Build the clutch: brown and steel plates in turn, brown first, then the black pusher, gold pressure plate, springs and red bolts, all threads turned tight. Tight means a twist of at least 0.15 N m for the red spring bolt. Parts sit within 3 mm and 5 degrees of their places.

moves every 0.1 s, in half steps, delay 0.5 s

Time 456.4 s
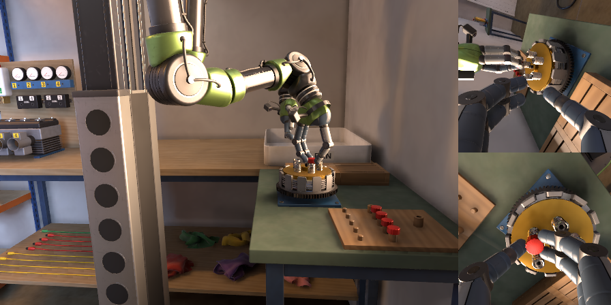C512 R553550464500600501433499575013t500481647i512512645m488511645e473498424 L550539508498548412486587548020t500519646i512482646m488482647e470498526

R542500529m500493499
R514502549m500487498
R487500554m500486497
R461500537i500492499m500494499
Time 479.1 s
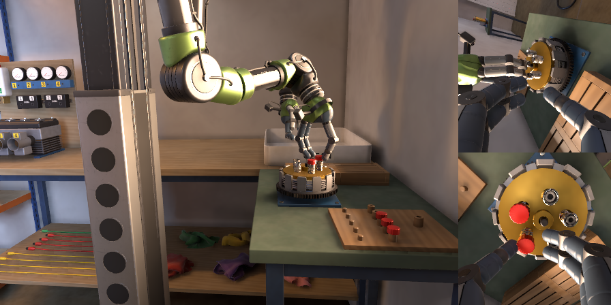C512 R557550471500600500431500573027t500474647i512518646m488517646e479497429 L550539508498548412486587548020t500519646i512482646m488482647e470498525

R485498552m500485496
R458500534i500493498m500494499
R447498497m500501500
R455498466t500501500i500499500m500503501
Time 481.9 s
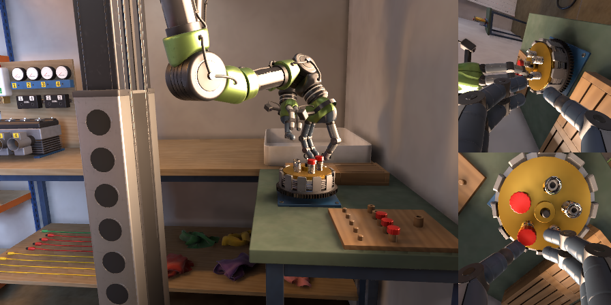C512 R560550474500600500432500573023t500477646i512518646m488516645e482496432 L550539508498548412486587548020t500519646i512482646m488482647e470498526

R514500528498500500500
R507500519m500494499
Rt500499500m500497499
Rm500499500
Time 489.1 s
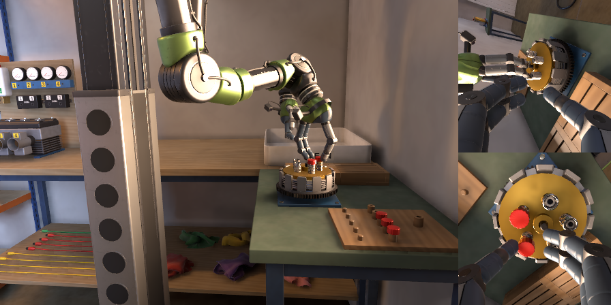C512 R557550472500600500432500573029t500472647i512518647m488518647e479497429 L550539508498548412486587548020t500519646i512482646m488482647e470498525

R487500552m500486496
R458500534t500499500i500493498m500495498
R447500497m500500501
R455498466i500499500
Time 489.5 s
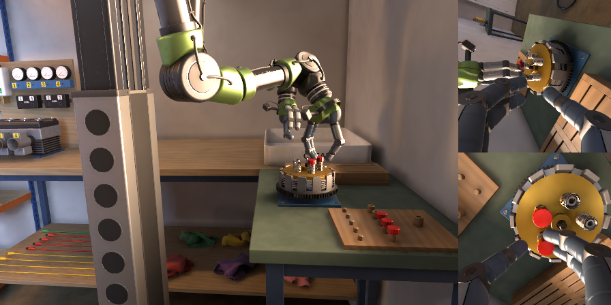C512 R562550467499600500431499573024t500483645i512520647m488529649e480497429 L549538508498548412486587548020t500519646i512482646m488482647e470498526

R478502442t500507498m500502501
R509500442t500511498
R542498468
R555500501t500501500
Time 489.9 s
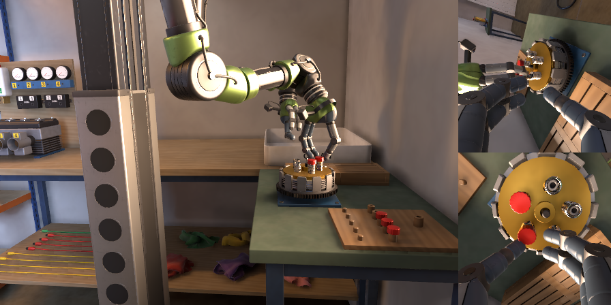C512 R560550474500600500431500573023t500477646i512519647m488516645e482496432 L550539508498548412486587548020t500519646i512482646m488482647e470498526

R543500533t500499500i500498499m500493498
R517500552t500498500m500486497
R485498554m500485496
R461498537i500494498m500493498
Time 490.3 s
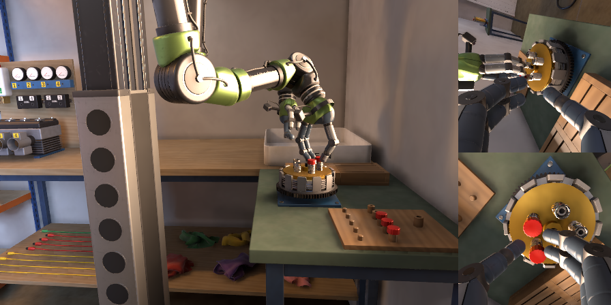C512 R558550466500600500431500573022t500481645i512519647m488522648e477498427 L549538508498548412486587548020t500519646i512482646m488482647e470498525

R447500499i500497499m500499500
R456498469i500499500m500502501
R481502462t500507498m500503501
R509502477t500511498
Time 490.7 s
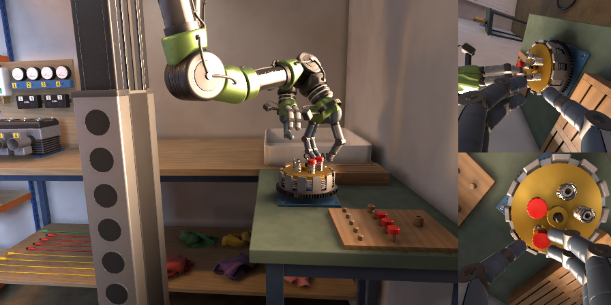C512 R563550471499600500431500573023t500481645i512523647m488520647e482496431 L549539508498548412486587548020t500519646i512482646m488482647e470498526

R525498493t500510498
hold
hold
hold
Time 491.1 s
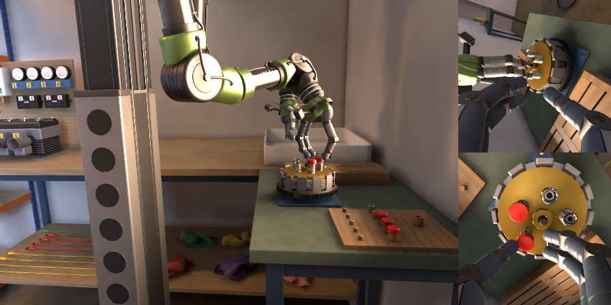C512 R557549472500600500431500573028t500472647i512518646m488517646e479497429 L550539508498548412486587548020t500519646i512482646m488482647e470498526

Rt500501500
Rt500500501
Rt500499500
R496500499t500499500
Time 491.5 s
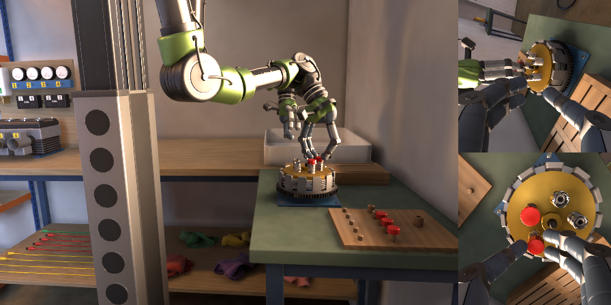C512 R560550470500600500432500573018t500483645i512518646m488518646e480497430 L549539508498548412486587548020t500519646i512482646m488482647e470498526

R496500499t500498500
hold
Rt500498500
hold
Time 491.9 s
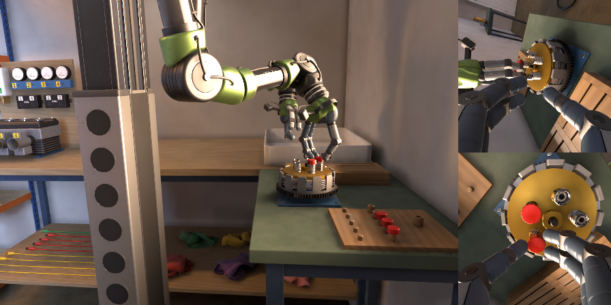C512 R560550470500600500432500573018t500483645i512518646m488518646e480497430 L549539508498548412486587548020t500519646i512482646m488482647e470498526

hold
R498474498t500493500i500507500m500507500
R501454494
R512456468502492500500
R524482436502482500500i500502500
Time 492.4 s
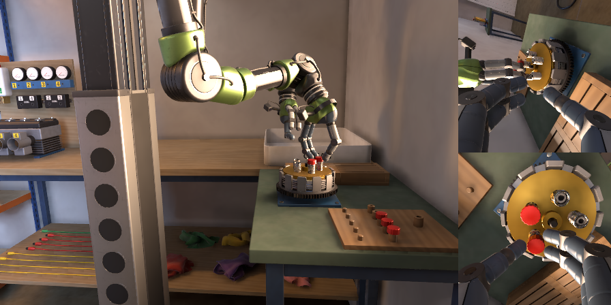C512 R560550470500600500432500573020t500481645i512518646m488518646e480497429 L550539508498548412486587548020t500519646i512482646m488482647e470498526

R532508407504472501500
R536524392504468501500
R538536388502466500500
R538544388502464498500
R536550392499464496500
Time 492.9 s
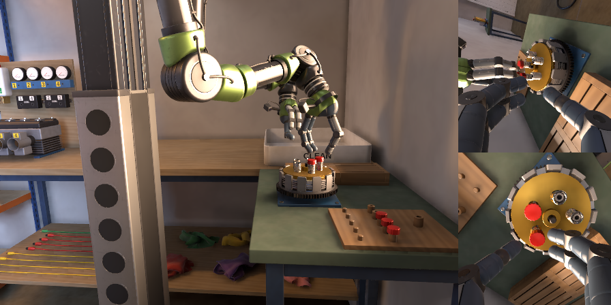C512 R561544469500600500431500572033t500475645i512524646m488524646e480497429 L549539508498548412486587548020t500519646i512482646m488482647e470498526

R535552395499464496500
R533554395498464496500
R533552395496464497500
R529548399496468497500
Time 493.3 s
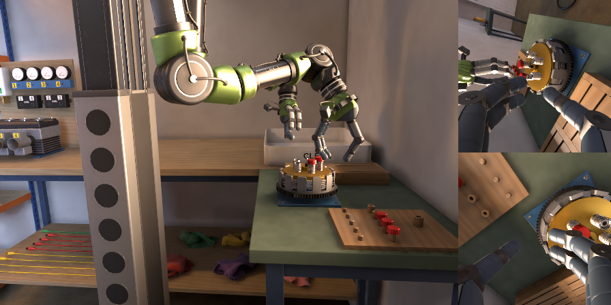C512 R567547451498600503419497559034t500474645i512525646m488525646e476498423 L549539508498548412486587548020t500519646i512482646m488482647e470498526

R527540410496474497500
R516526439498484496500
R508512471
hold
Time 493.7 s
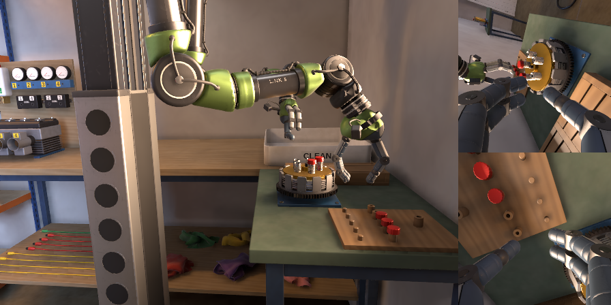C512 R574556433499600502408498539034t500474645i512525646m488525646e474498421 L549539508498548412486587548020t500519646i512482646m488482647e470498526

hold
hold
hold
hold
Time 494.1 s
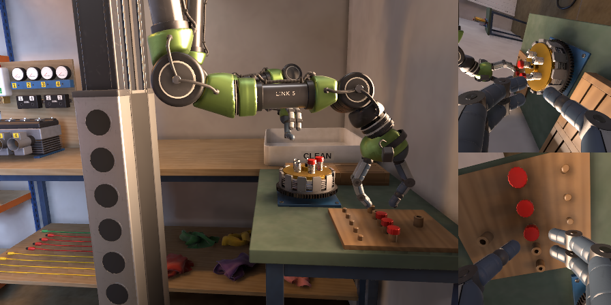C512 R579564417500600500403500523034t500474645i512525646m488525646e476498419 L550539508498548412486587548020t500519646i512482646m488482647e470498526

R500500502500498500500
hold
hold
hold
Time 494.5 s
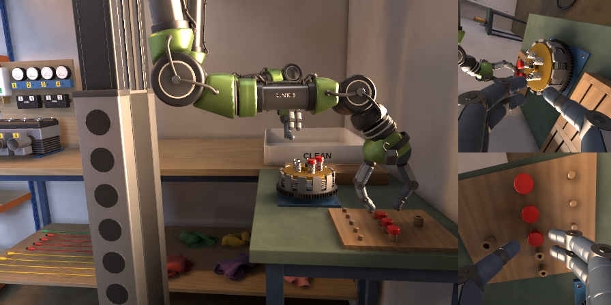C512 R579564416500600500403500523034t500474645i512525646m488525646e476498419 L549539508498548412486587548020t500519646i512482646m488482647e470498526

R498510500t500504500i500496500m500496500
R498522500500500502500i500495500
R498530500t500504500m500496500
R498526500t500504500i500495500m500496500
R498516500t500504500i500495500m500496500
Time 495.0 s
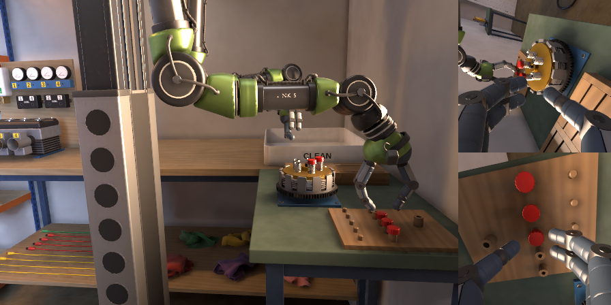C512 R579565416500600500402500522034t500474645i512525646m488525646e476498419 L549539508498548412486587548020t500519646i512482646m488482647e470498526

Rt500504500i500495500m500496500
Rt500504500i500495500m500496500
Rt500504500i500495500m500496500
Rt500504500i500495500m500496500
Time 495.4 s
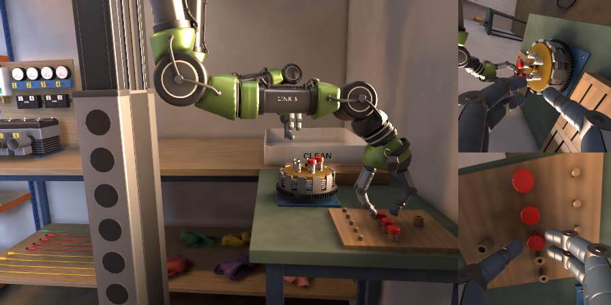C512 R579568416499600500402499522026t500478645i512520646m488521646e477498419 L549539508498548412486587548020t500519646i512482646m488482647e470498526

R498494500t500499500i500500499m500496500
R498474500t500501500i500498500m500499500
R497452504t500506498i500495498m500497499
R484438528t500511496i500492498m500494498
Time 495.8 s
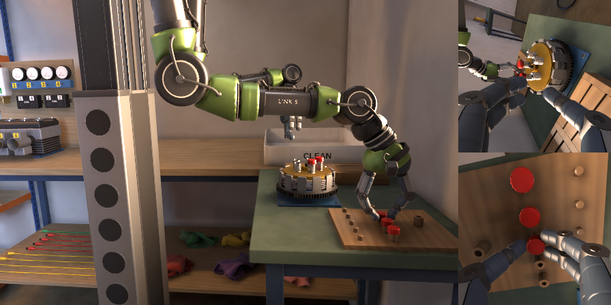C512 R579570416499600500402499522016t500483645i512515647m488517646e477498419 L549539508498548412486587548020t500519646i512482646m488482647e470498526

R467438557500498502500
R450436583500496502500i500492497m500493497
R444434596502494504500t500509497
R441432603502494504500t500510496i500491496m500491496
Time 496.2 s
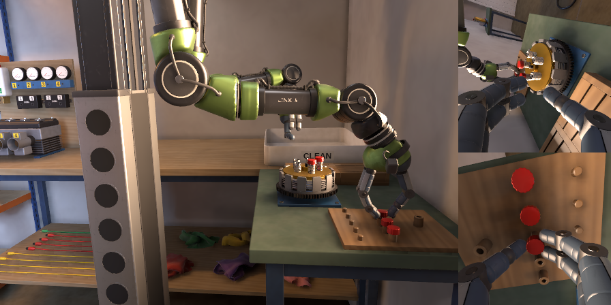C512 R579568416500600500402500522015t500482646i512514647m488515647e477498419 L549539508498548412486587548020t500519646i512482646m488482647e470498526

R441432604502494504500t500511495i500490496
R443434608502494504500t500512495m500490496
R444440610502494504500i500490496
R444446614501494504500
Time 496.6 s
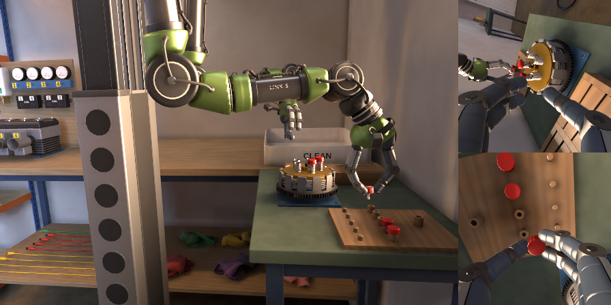C512 R574557426499600500402499520012t500485645i512513647m488515646e472498420 L549539508498548412486587548020t500519646i512482646m488482647e470498526

R447454618500492502500
R457474623500492502500
R469498621501490504500
R489532604501490504500
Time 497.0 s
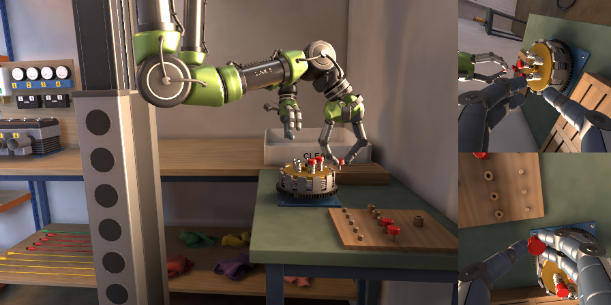C512 R564545445497600501401497517011t500485644i512513646m488514646e467498419 L549539508498548412486587548020t500519646i512482646m488482647e470498526

R506554580501490504500t500510497i500491497m500491497
R510548547t500511496i500490496m500490496
hold
hold
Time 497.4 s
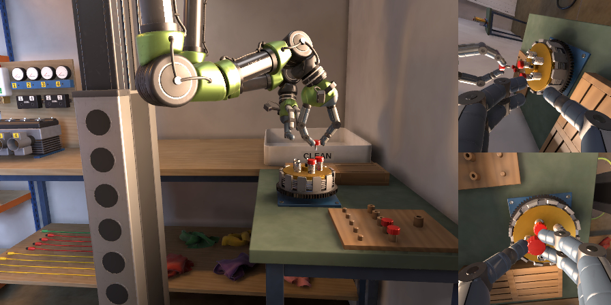C512 R555538466496600500401496512011t500485645i512513646m488514646e469498420 L549539508498548412486587548020t500519646i512482646m488482647e470498526

Rt500508498i500493498m500493498
hold
Rt500508497
hold
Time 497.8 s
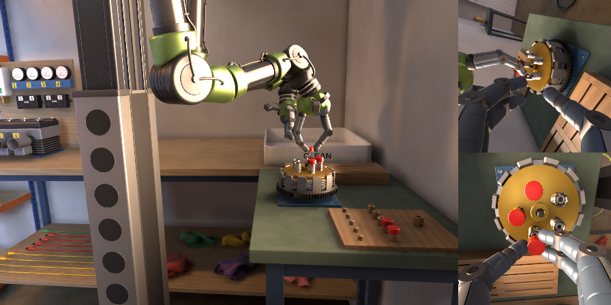C512 R556546479494600500400494507011t500485645i512513646m488514646e475498426 L550539508498548412486587548020t500519646i512482646m488482647e470498526

R500500498
hold
hold
hold
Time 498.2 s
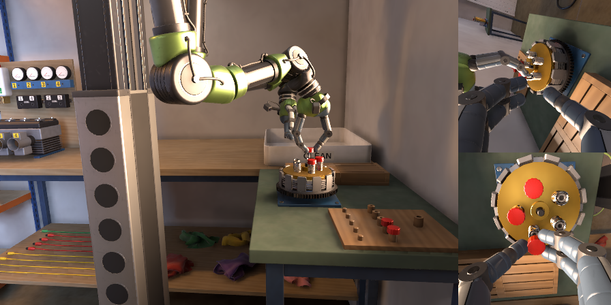C512 R556546479494600500400494507012t500485645i512513647m488515646e475498426 L549539508498548412486587548020t500519646i512482646m488482647e470498526

hold
R498502498
R496504499
R496508499
R496510499
R498512498
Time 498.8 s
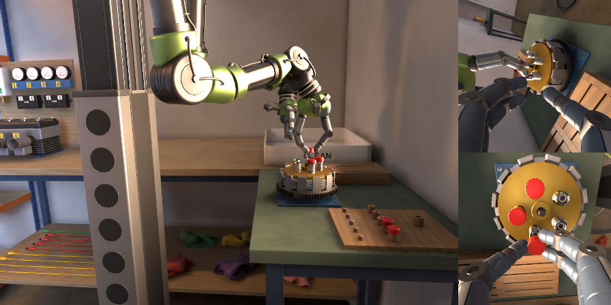C512 R556546479494600500400494507012t500485645i512513647m488515646e475498426 L549539508498548412486587548020t500519646i512482646m488482647e470498526

R498514498
R498514498
R498512498
hold
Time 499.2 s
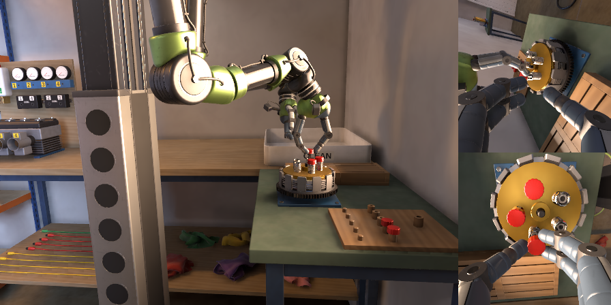C512 R556547479494600500400494507012t500485645i512513647m488515646e475498426 L549539508498548412486587548020t500519646i512482646m488482647e470498526

hold
R498498500t500509496i500490496m500491496
hold
Rt500509497
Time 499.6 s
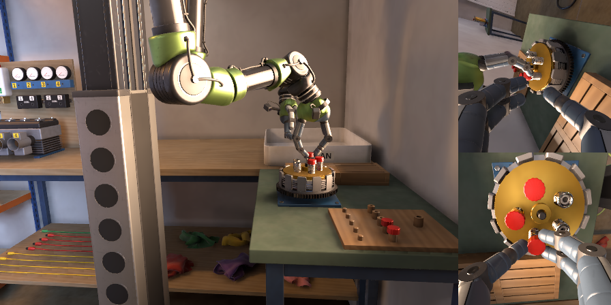C512 R556550479494600500400494507012t500485645i512513647m488515646e475498425 L549539508498548412486587548020t500519646i512482646m488482647e470498526

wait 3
R477498507499500494500t500506498i500495498m500495498
R459496509500500488500t500501500i500499500m500499500
R462498491t500500499i500502500m500502500
R482500470t500503498i500505501m500506501
R515502464t500507497
R541502476t500507498i500503500m500502500
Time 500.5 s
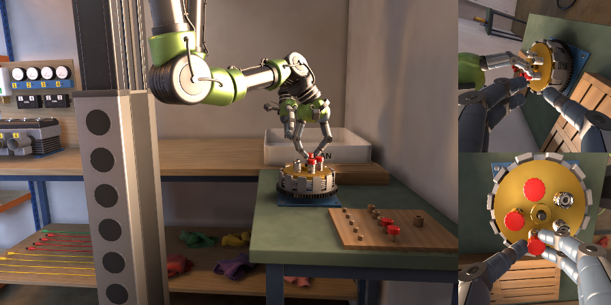C512 R556550479494600500400494507011t500485645i512513647m488514646e475498425 L549539508498548412486587548020t500519646i512482646m488482647e470498526

R552500509t500504499i500502500
R541500535i500503500
R510500549
R478500545i500502500m500487498
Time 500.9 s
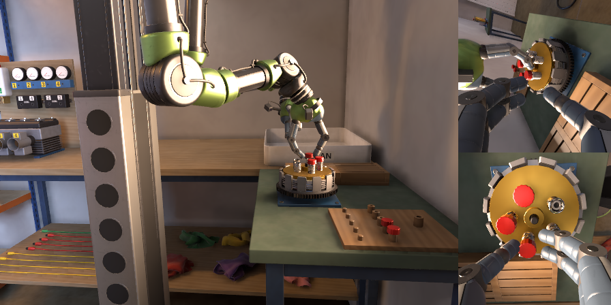C512 R553549477500600500400500507022t500476646i512514647m488516646e470498422 L550539508498548412486587548020t500519646i512482646m488482647e470498525

R454498530m500486497
R445500499i500493498m500494499
R461500465m500499500
R487500447t500501500i500499500m500503501
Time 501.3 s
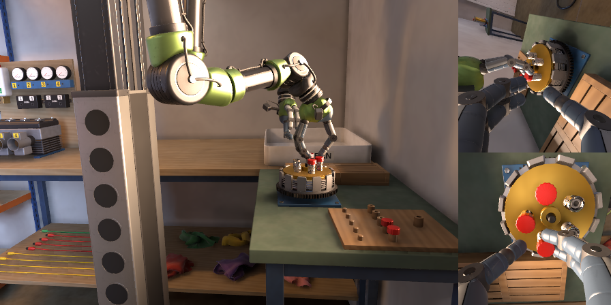C512 R559550478499600500400499507024t500482645i512519647m488528648e474498425 L549538508498548412486587548020t500519646i512482646m488482647e470498526

R519502445t500507499
R542502466t500510498
R551500505t500508498
R539500537t500501500
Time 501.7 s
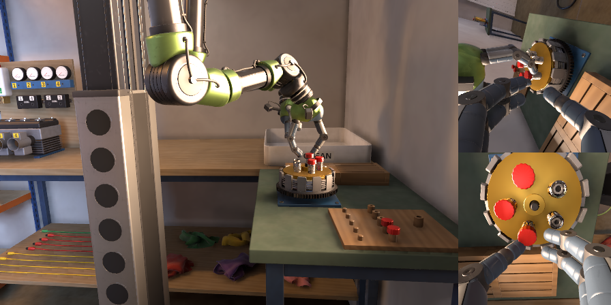C512 R553549482500600501400500507022t500478646i512519647m488515646e473498424 L550539508498548412486587548020t500519646i512482646m488482647e470498526

R509500551m500492498
R478500549t500498501m500486497
R455498528t500498500m500486496
R445498497i500493498m500495499
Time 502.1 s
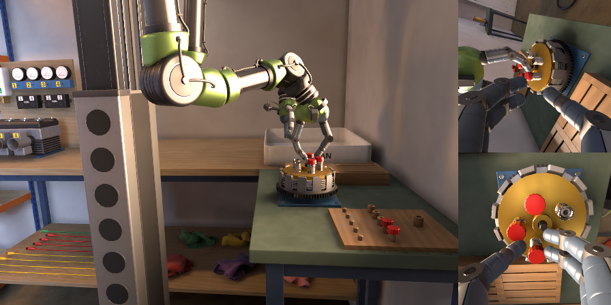C512 R555550475499600501400499507019t500482645i512519647m488518647e471498422 L549539508498548412486587548020t500519646i512482646m488482647e470498526

R461498463m500501500
R487498447m500503501
R521502447
R544502468t500511498i500501500
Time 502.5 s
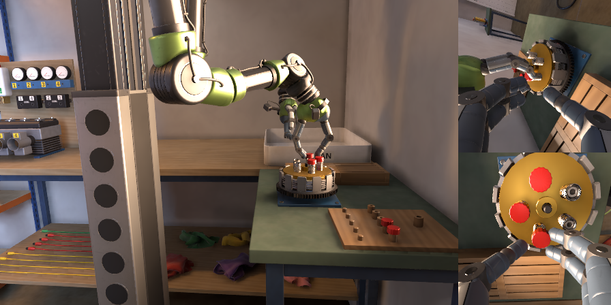C512 R558550481499600500400499507023t500483645i512525648m488520647e475498426 L549539508498548412486587548020t500519646i512482646m488482647e470498525

R551500507
R539498535t500501500
R509500551
R478500547t500498500m500486497
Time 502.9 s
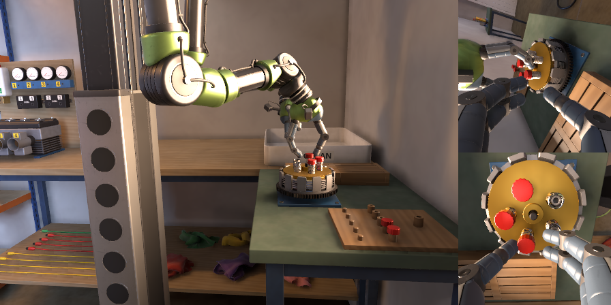C512 R553549478500600500400500507027t500474647i512518646m488517646e470498422 L550539509498548412486587548020t500519646i512482646m488482647e470498526

R453498528i500496500m500486497
R445498497i500492499m500495499
R461498465m500500501
R489498447t500501500i500499500m500502501
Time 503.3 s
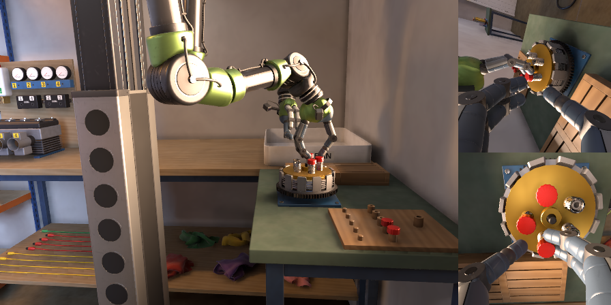C512 R559550478499600500400499507025t500483645i512520647m488529648e474498425 L549538508498548412486587548020t500519646i512482646m488482647e470498526

R521502447t500507499m500502501
R542502468t500510498
R549500508t500506499m500501500
R539498535t500501500
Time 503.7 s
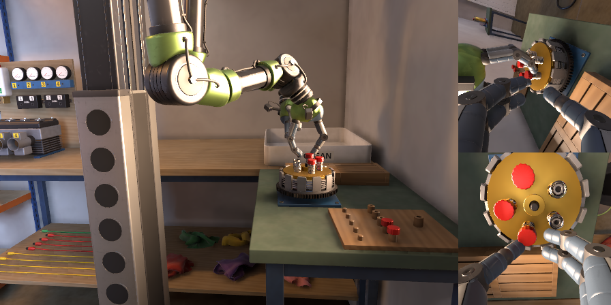C512 R553549482500600501400500507023t500477646i512519647m488516646e473498424 L550539508498548412486587548020t500519646i512482646m488482647e470498526

R509500551t500499500m500493498
R478500549t500498500m500487497
R454498530m500486496
R447498497i500493498m500495499
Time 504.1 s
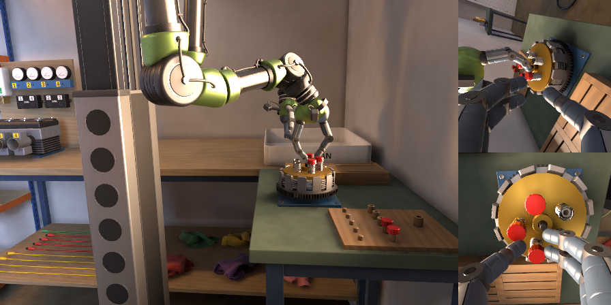C512 R556550475499600501400499507020t500483645i512518647m488521648e471498422 L549538508498548412486587548020t500519646i512482646m488482647e470498526

R461498463m500500501
R489498447t500501500i500499499m500503501
R521502447t500507499
R540502467t500511498i500501500
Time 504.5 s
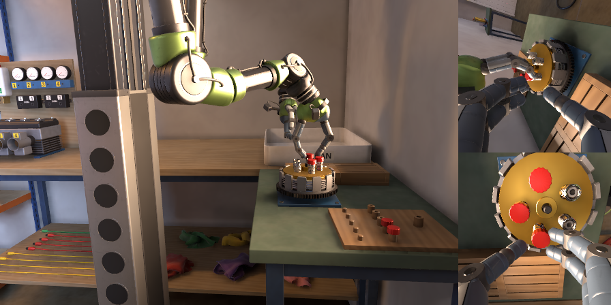C512 R557550482499600500400499507022t500481645i512523648m488519646e475498426 L549539508498548412486587548020t500519646i512482646m488482647e470498525

R529500502
R503498526t500501499
R491500527t500498500m500496499
R492498517t500498500m500495499
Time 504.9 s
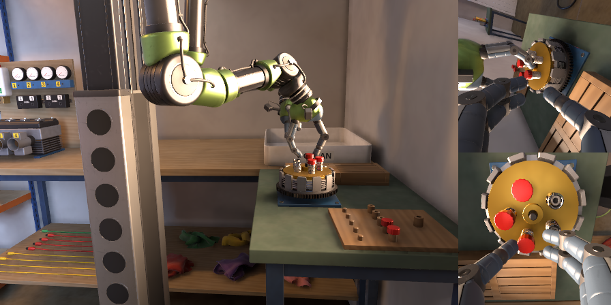C512 R553549478500600500400500507027t500474647i512518646m488518646e470498422 L550539509498548412486587548020t500519646i512482646m488482647e470498526

Rt500498501m500498500
hold
hold
hold
